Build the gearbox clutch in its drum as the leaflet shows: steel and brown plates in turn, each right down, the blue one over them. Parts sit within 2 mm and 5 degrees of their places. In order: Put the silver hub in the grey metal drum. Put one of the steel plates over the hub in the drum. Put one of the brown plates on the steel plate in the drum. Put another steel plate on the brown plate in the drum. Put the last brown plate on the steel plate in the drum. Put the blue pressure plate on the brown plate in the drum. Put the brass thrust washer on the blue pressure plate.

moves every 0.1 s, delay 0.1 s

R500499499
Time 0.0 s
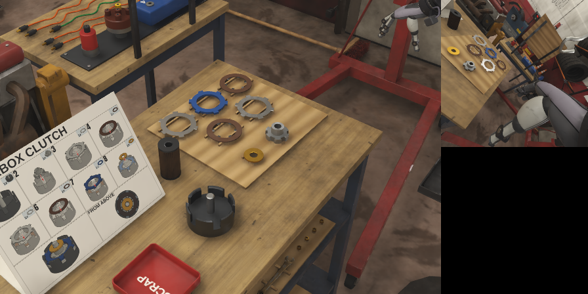C542 R611693567500600500428500569081t513490603i518589604m503590605r489590602e624635481

hold
Ri501500500r500491501
Rm501500500r500464495
Ri502500500m502500500r502446473
Rr502455456
Rr502478460
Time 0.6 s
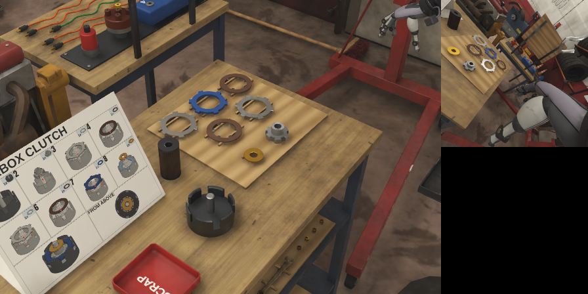C542 R612693567500600500428500569081t513490603i519589604m505590605r490544589e624635481

Rr501496477
hold
Rr500500497
B504501501
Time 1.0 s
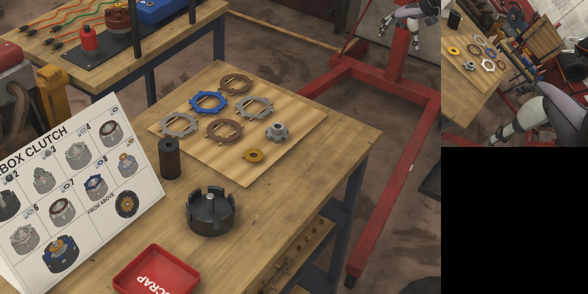C542 R612693567500600500428500569081t513489603i520589604m505590605r492533557e624635481

B514503504
B529507509
B542511513
B553513516
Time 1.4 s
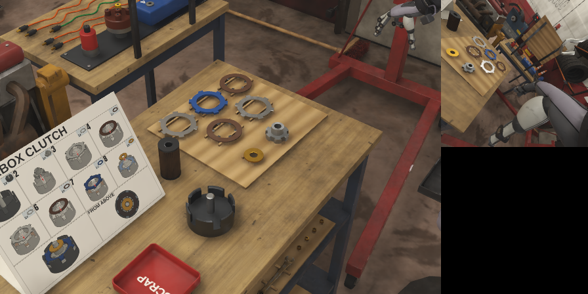C542 R604693570499600500426499568081t513489603i520589604m505590605r491533556e614635486

R495501501 B559515518
B562516519
B560515518
B555513517
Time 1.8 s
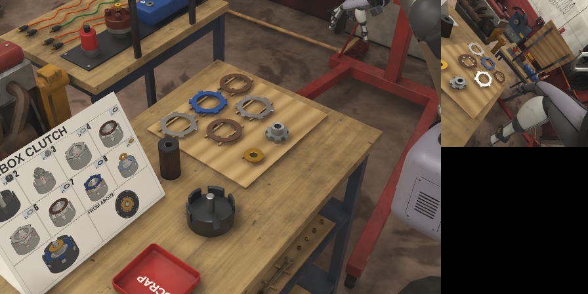C542 R578693579500600500424500564081t513489603i520589604m505590605r491533556e595635494

B545511514
B533508510
B518505506
hold
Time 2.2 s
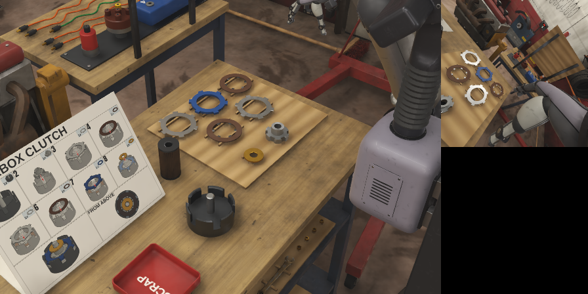C542 R552694587500600500421500561081t513489603i520589604m505590605r491533556e574635502

hold
hold
hold
hold
